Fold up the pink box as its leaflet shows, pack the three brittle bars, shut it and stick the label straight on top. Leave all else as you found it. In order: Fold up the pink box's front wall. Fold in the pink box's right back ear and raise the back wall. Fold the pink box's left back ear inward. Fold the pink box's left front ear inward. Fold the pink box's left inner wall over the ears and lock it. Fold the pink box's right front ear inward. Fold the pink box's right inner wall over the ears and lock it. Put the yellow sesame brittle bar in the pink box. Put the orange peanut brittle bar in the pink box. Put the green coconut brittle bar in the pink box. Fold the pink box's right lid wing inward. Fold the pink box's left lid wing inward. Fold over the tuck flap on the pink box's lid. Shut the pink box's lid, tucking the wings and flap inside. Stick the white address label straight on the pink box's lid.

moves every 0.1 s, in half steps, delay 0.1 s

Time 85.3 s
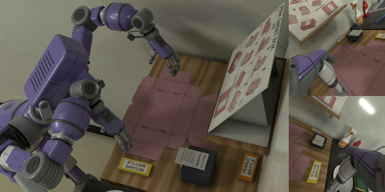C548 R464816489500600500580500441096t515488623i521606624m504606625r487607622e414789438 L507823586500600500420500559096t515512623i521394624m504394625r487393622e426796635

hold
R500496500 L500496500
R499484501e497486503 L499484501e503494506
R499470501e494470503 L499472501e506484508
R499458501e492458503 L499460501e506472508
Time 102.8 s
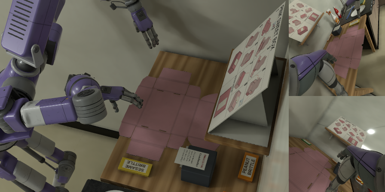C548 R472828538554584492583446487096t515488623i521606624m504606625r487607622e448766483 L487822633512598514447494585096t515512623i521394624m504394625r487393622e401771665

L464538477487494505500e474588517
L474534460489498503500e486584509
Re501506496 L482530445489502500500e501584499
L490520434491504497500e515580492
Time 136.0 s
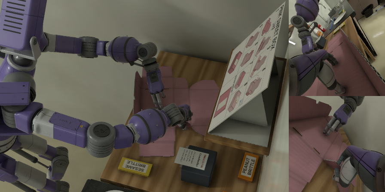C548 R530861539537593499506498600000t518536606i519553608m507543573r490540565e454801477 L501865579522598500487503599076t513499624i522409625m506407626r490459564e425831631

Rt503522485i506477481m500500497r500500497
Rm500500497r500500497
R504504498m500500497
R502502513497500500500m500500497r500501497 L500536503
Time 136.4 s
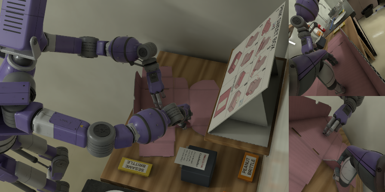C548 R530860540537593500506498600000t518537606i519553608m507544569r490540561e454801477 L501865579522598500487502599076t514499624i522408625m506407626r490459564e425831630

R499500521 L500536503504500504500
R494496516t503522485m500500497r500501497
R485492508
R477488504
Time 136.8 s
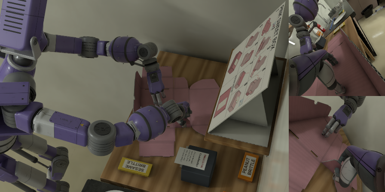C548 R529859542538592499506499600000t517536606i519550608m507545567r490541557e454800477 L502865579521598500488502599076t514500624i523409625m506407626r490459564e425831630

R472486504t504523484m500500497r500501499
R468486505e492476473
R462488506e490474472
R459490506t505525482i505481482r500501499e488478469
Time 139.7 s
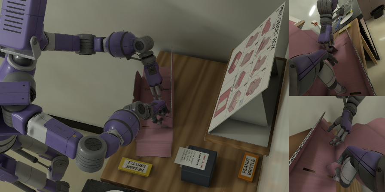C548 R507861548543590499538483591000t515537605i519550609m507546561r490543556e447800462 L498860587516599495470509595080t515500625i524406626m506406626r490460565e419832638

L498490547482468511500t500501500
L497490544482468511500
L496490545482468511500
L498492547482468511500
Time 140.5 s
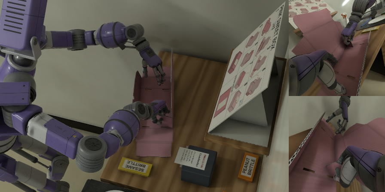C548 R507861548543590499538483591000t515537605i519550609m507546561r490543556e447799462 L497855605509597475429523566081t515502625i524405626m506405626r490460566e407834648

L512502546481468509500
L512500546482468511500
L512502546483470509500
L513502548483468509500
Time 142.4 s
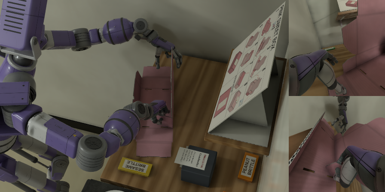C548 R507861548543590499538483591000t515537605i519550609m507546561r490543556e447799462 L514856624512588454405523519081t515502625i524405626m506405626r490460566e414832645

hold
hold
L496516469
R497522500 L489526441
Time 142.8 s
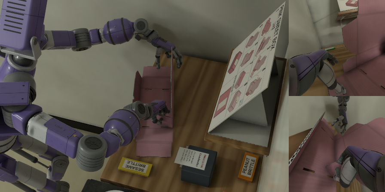C548 R507861548543590499538483591000t515537605i519550609m507546561r490543556e447799462 L514857623512588454405523519081t515502625i524405626m506405626r490460566e414832644

L474524451
L463510484500498500500
L450502498
L446502491
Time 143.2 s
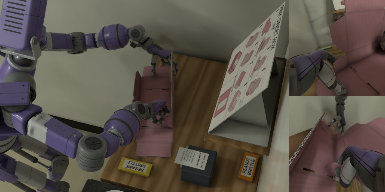C548 R507861548543590499538483591000t515537605i519550609m507546561r490543556e447799462 L507860615513588455404523518082t515502625i524404625m506405626r490460566e406838646

L448502477
L453502465
L464502453
L475502447
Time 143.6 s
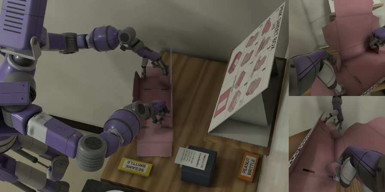C548 R507861548543590499538483591000t515537605i519550609m507546561r490543556e447799462 L497860609513588455404523518082t515502625i523404625m506405626r490460566e397841649

L492502444i501501500
L501504441
L511504442i503501500
L519502447
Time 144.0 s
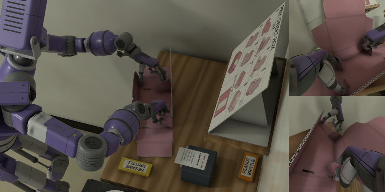C548 R507861548543590499538483591000t515537605i519550609m507546561r490543556e447799462 L496860598513588455404523518081t515502625i522406625m506405626r490460566e398844645

L527500465i503500500
L527502473i503499500
L518502484i501499500
Li499499500m501498500
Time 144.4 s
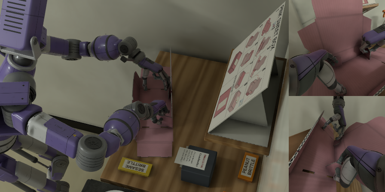C548 R507861548543590499538483591000t515537605i519550609m507546561r490543556e447799462 L500860592512588454404523518080t515502625i525406625m506407626r490460566e403844641

hold
Lm501496499
hold
hold
Lm500496500
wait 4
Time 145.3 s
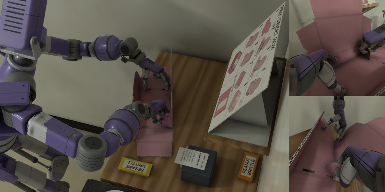C548 R507861548543590499538483591000t515537605i519550609m507546561r490543556e447799462 L500860592512588455404523518082t515502625i524405625m506405625r490460566e404844641

hold
Lm500497499
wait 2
L482500538t500495500i500506500m500505500
L462498574500498500500t500489500i500511500m500511500
L464488592501502496500t500489500i500512500m500513501
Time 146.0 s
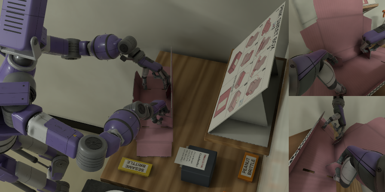C548 R507861548543590499538483591000t515537605i519550609m507546561r490543556e447799462 L498860597512588455404523518076t515499625i524408625m506407625r490460566e402844643

L479478581502508489500t500490500i500505500m500510500
L486468550504516481500t500497500i500505500m500505500
L482464522505522477500t500497500
L482464502505524474500t500498500m500502500e478490518
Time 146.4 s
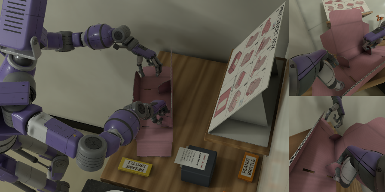C548 R507861548543590499538483591000t515537605i519550609m507546561r490543556e447799462 L492853610519587455410534528055t515489625i524419625m506419625r490460566e392840653

L482464499505524472500t501487499i499506500m500507499r500499498
L480466498505524472500t500499500i500501500m500501500r500499500
L480466498505524472500i500499500m500498500r500500501
L480466498505526472500
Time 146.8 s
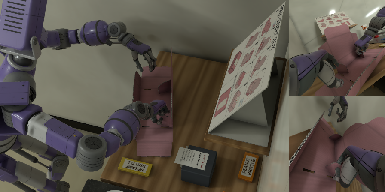C548 R507861548543590499538483591000t515537605i519550609m507546561r490543556e447799462 L488845610530584454425550544048t515484625i524421625m506421625r490459566e388839655

L474468498505524474500
L453488500504514484500
L434514501501506496500
L448542498
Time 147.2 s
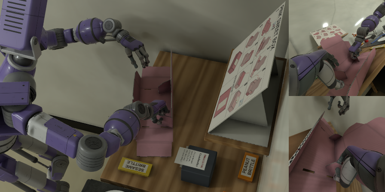C548 R507861548543590499538483591000t515537605i519550609m507546561r490543556e447799462 L481842610535581453437557553052t515486625i524420625m506419625r490460566e384839656

L481558494
L528550493
L561530496
L571514494
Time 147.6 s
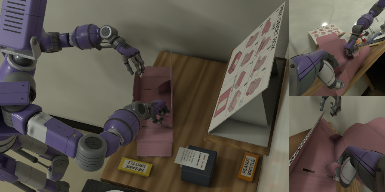C548 R507861548543590499538483591000t515537605i519550609m507546561r490543556e447799462 L479851609535581453438558553052t515487625i524420625m506419625r490460566e377843654

L563506485
L554500471
L545500460
L535500451t500498500
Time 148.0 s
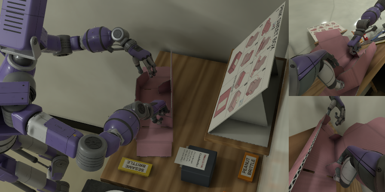C548 R507861548543590499538483591000t515537605i519550609m507546561r490543556e447799462 L493852604534581453438557553053t515488625i524420625m506419625r490460566e392844648

L522502447
L508502445
L496500445
L485498451
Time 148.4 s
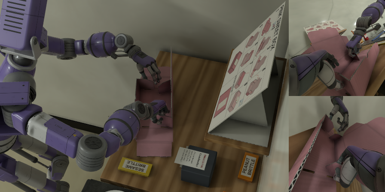C548 R507861548543590499538483591000t515537605i519550609m507546561r490543556e447799462 L495852593534581453438557553053t514487625i524420625m506419625r490460566e396846644

L477494460
L473494470t501498499
L475494477
L484496485
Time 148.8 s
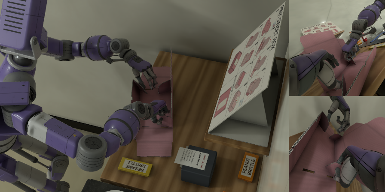C548 R507861548543590499538483591000t515537605i519550609m507546561r490543556e447799462 L490851586534581453438557553051t514486624i524420625m506419625r490460566e394847644

L493500493t501500500
hold
Lt501501501
hold
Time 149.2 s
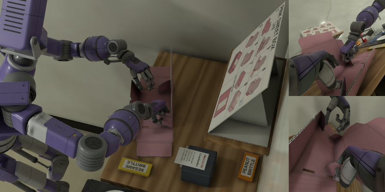C548 R507861548543590499538483591000t515537605i519550609m507546561r490543556e447799462 L488850585534581453438557553050t515485624i524420625m506419625r490460566e392848644

Lt501502501
Le500494508
L503500500e501476528
Le503458544
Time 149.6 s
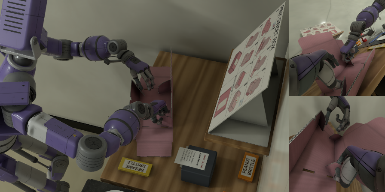C548 R507861548543590499538483591000t515537605i519550609m507546561r490543556e447799462 L488850585534581453438557553051t515486625i524420625m506419625r490460566e392847645

Le505448548
Le506446546
Le507444542
L500502500t501501499e508446535
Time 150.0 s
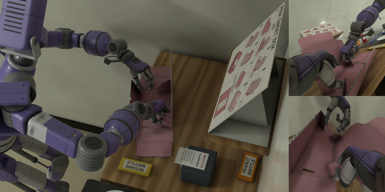C548 R507861548543590499538483591000t515537605i519550609m507546561r490543556e447799462 L488850585534581453438557553052t515487625i524420625m506419625r490460566e394834656

Le510446531
Le512450525
Le512452522
L510502512500494500500t501506500i500495500m500496500e511456518
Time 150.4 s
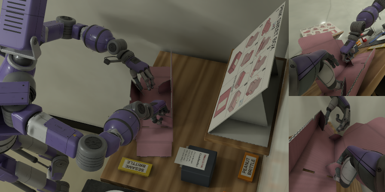C548 R507861548543590499538483591000t515537605i519550609m507546561r490543556e447799462 L488850585534581453438557553052t515487624i524420625m506419625r490460566e396824662

R497524497 L530502541500480500500t501513500i500490500m500490500e502466515
L541504565500468500500t501520500i500485500m500485501e493478513
R499526499 L530502568499466501500t500523498i500486500m500484500e479496511
L511498562500466500500t500511500i500490500m500490500e462522506
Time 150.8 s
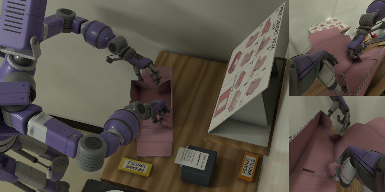C548 R507861548543590499538483591000t515537605i519550609m507546561r490543556e447799462 L494851596542581460429557540087t516507624i524405626m506404626r490460566e395819665

L494500557500464500500t499501501
L481502553503462500500t499495501
L468504544506460500500
L459504536506460500500
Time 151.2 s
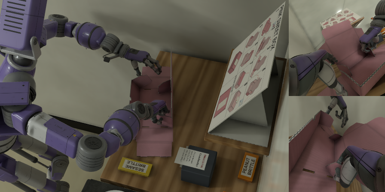C548 R507861548543590499538483591000t515537605i519550609m507546561r490543556e447799462 L492850606550582471421557524092t515507624i524400626m506400625r490460566e386826664

L455504531504462498500
L453506530507462498500
L453510530507460498500
L454514529506462497500
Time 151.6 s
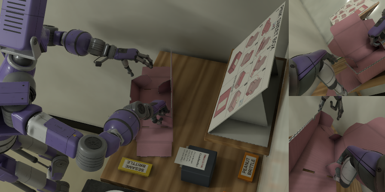C548 R507861548543590499538483591000t515537605i519550609m507546561r490543556e447799462 L481851614557582492418558501092t515507624i524400626m506400625r490460566e370839658

L460522526507464493500
L466532525508464486500
L471542522509466481500e437566417
L472550521511468480500
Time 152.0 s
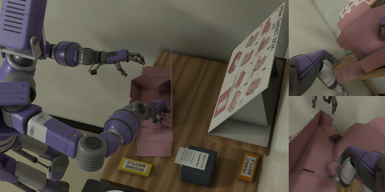C548 R507861548543590499538483591000t515537605i519550609m507546561r490543556e447799462 L474855620563577508424564486092t515507624i524400626m506400625r490460566e361848650

L475558521510470477500
L478562521510476477500
L484564518509486478500
L488562516509494481500e465524399
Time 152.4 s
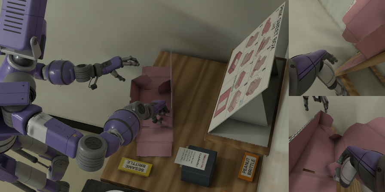C548 R507861548543590499538483591000t515537605i519550609m507546561r490543556e447800462 L469866625572565526440576477092t515507624i524400626m506400625r490460566e348860628

L492562514508498483500e482512429
L495548509505500488500e492504465
L499530504504500493500e498500493
hold
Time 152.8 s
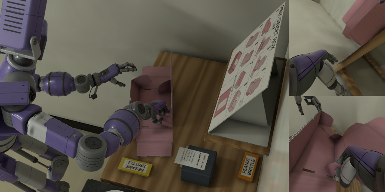C548 R507861548543590499538483591000t515537605i519550609m507546561r490543556e447799462 L467877627578555529448583480092t515507624i524400626m506400625r490460566e343863613

L501504501
hold
hold
R497528497 L513538504504500490500e526498540
L524574506508500480500
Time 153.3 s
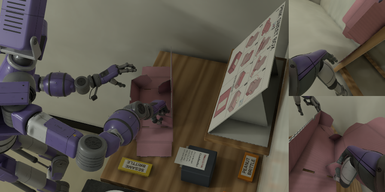C548 R507861548543590499538483591000t515537605i519550609m507546561r490543556e447800462 L467878628579554530450584481092t515507624i524400626m506400625r490460566e344863616

R499530499 L546564507509502476500
L572532501506504479500
L568492500501510484500
L538462503495514493500
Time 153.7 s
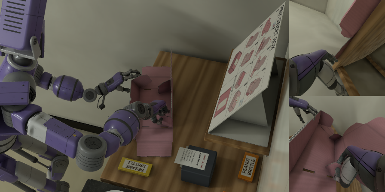C548 R507861548543590499538483591000t515537605i519550608m507546561r490543556e447800462 L478888628587538531464592487092t515507624i524400626m506400625r490460566e361864624

L512446505490520502500
L501442501485524510500
L500440492479524516500e461488516
L498442482477520519500m500499500e462506473
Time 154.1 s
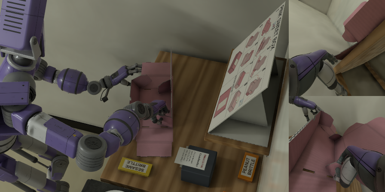C548 R507861548543590499538483591000t515537605i519550608m507546561r490543556e447800462 L480876628589543515460590484091t515507624i524400626m506401626r490460566e356860631

L499450477478516518500e473514456
L499458477481514512500i500498499e488500495
L502468480485510508500e503480547
L502476483486508509500i500497499e510468572
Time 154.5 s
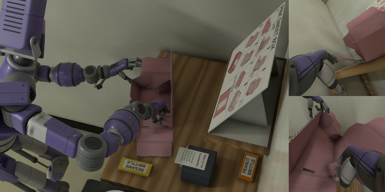C548 R507861548543590499538483591000t515537605i519550608m507546561r490543556e447800462 L479867623585553497448582476091t515507624i523402626m506400626r490460566e353860630

L504488487489506509500
R497530497 L503494491492504506500
Li501498499
hold
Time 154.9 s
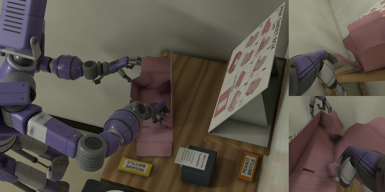C548 R507861548543590499538483591000t515537605i519550608m507546561r490543556e447800462 L479864620582556491444578473092t515507624i523400625m506400626r490460566e354856638

hold
R497514497 L506488481486504506500
R497502497 L507476463471510511500i501499500
R499500499 L502474453465510514500
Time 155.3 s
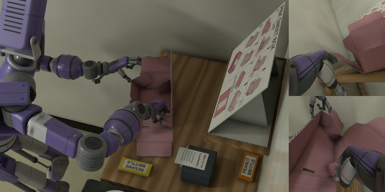C548 R507861548542591498538484591000t515537605i519550609m507546561r490543556e447799462 L480862618580558485441574468093t515507624i523399625m506400626r490460566e357854642

L495478452467510513500
L494484456469508512500i501501501
L496488463472508512500
L505484474483506509500i501502501
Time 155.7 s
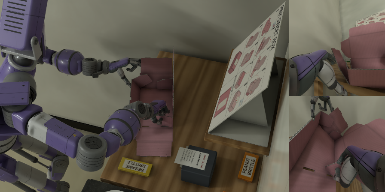C548 R507860547542591498538484591000t515537606i519550609m507546562r490543556e447799462 L479858609575559468434561457093t515507624i524398625m506400626r490460566e360851646

L511482483493506505500
L511486491i501502501
L507494495499502501500i501501500
Li501501500
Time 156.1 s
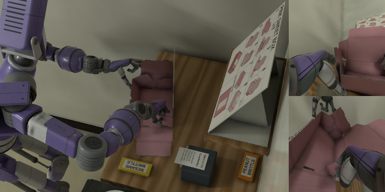C548 R507860547542591499538484591000t515537606i519550609m507546562r490543556e447799461 L480855604571559461430555455092t515507624i524399626m506400626r490460566e364849649

hold
L500500500
Li501500499
hold
hold
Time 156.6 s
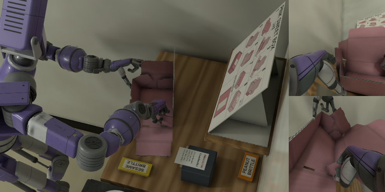C548 R507860547542591499538484591000t515537606i519550609m507546562r490543556e447799461 L481855604570559461429554455091t515507624i524401625m506400626r490460566e364849649

L499500499i500499500
hold
Li500499500
hold
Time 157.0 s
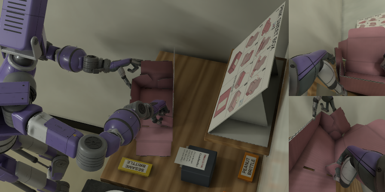C548 R507860547542591499538484591000t515537606i519550609m507546562r490543556e447799461 L480855604570559461429554455092t515507624i524400625m506400626r490460566e364849649

Li501499500
hold
L503496500t500493501i500507501m500505500
L503492500t500487500i500513500m500511499
L507488498501504501500t500488500i500512500m500512500
L513486495500508503500t500496500i500501500m500502500e524476525
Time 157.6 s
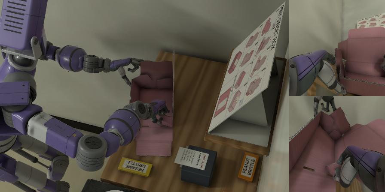C548 R507860547542591499538484591000t515537606i519550609m507546562r490543556e447799462 L481854604570559460429554455075t515498625i523409626m506407625r490460566e366848650

R499508501 L515486492499510501500t501483500i500506501m500506500r500500498e528474526
R499514501 L515486492500512500500t502467497i500514500m500513498r500500497e522478520
R497522500 L512488492503516497500t503460492i499522498m499521496e518482516
R500528500 L512492492505516494500t503471492i500520497m500517497r500500497e513484515
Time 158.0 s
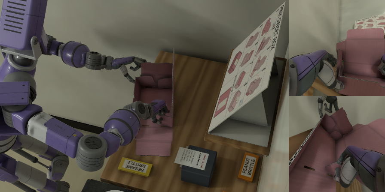C548 R507861548542591499538484591000t515537606i519550609m507546561r490543556e447799462 L483851603567560456426554460054t514484625i523414626m506416625r490460565e370844654

R500530500 L512498490510518493500t501487496i500517498m500513499r500500497
R499530499 L512500487512518492500t500499500i501512499m500503501
L511502485514516494500t500503502m500500502r500500497
L507502487t501507503i502504500m500497502
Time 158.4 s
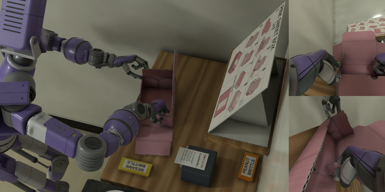C548 R507861548543590499538483591000t515537605i519550608m507546561r490543556e447800462 L485850602565559452425559472019t515465621i522427625m506434622r490460561e372840657

L507502487504506498500t501505502r500499498
Lt501505501i502502500m500498501
Lt500504501i501501500r500499500
R499530499 Lt500504501m500498501r500499501
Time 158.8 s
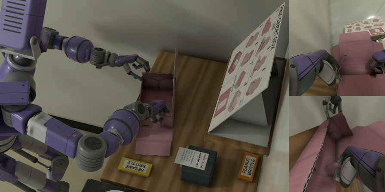C548 R507861548543590499538483591000t515537605i519550608m507546561r490543556e447800462 L485849601564560452425562477027t515472623i522428625m506431625r490459559e373839658

Lm500498500r500500502
Lt500502500r500500503
Lt500502500i501500500r500501503
L504506493503508503500t500503500i501499500m500498500
